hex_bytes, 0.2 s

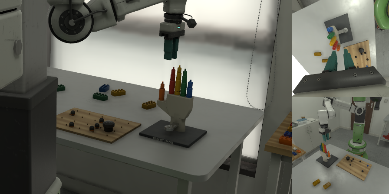R 112 353 1676, 0 100 0, -58 1 -81, 24. Base. Camera 651, 2 29 96, 100 -6 0

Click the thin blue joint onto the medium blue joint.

61F9278DC8068047D7BF5800800800
